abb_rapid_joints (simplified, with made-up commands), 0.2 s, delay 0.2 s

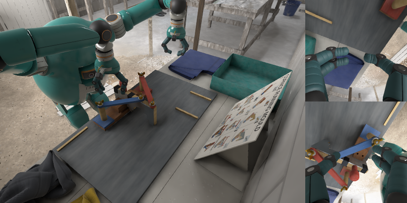R joints 148 66 -94 121 -59 82 53, 385 -98 212, -1 0 -100, -88 -47 1, 69, tips 0 -44 146, 12 42 147, -12 42 147. L joints 113 96 -65 117 -69 98 -109, 428 305 204, 0 -1 -100, -94 -35 1, 28, tips 0 24 129, 12 -22 131, -12 -22 131. Torso joints 376. Base. Camera 871 -473 686, -45 59 -67, 81 59 -2
T_ROB_R: MoveAbsJ [147.7,66.0,-93.5,121.2,-58.9,81.5,53.1], v10, fine, tool0;
T_ROB_R: g_MoveTo 68.9;
T_ROB_R: Set_thumb [0.0,-43.6,145.7];
T_ROB_R: Set_index [11.5,42.3,146.6];
T_ROB_R: Set_middle [-11.5,42.5,146.5];
T_ROB_L: MoveAbsJ [113.4,95.6,-64.8,117.0,-68.9,98.0,-108.9], v10, fine, tool0;
T_ROB_L: g_MoveTo 28.3;
T_ROB_L: Set_thumb [0.0,23.5,128.9];
T_ROB_L: Set_index [11.5,-21.8,130.7];
T_ROB_L: Set_middle [-11.5,-21.9,130.8];
Set_torso [376.2];
Set_base [0.0,0.0,0.0];

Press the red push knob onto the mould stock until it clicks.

T_ROB_R: MoveAbsJ [143.5,79.7,-95.0,119.9,-62.9,86.5,38.9], v300, fine, tool0;
T_ROB_R: g_MoveTo 69.5;
T_ROB_R: Set_thumb [0.0,-43.9,145.7];
T_ROB_R: Set_index [11.5,42.7,146.6];
T_ROB_R: Set_middle [-11.5,42.8,146.5];
T_ROB_L: MoveAbsJ [113.4,95.6,-64.8,117.0,-68.9,98.0,-109.0], v10, fine, tool0;
T_ROB_L: g_MoveTo 28.8;
T_ROB_L: Set_thumb [0.0,23.4,128.9];
T_ROB_L: Set_index [11.5,-21.9,130.8];
T_ROB_L: Set_middle [-11.5,-22.2,130.9];
Set_base [0.1,0.0,0.0];
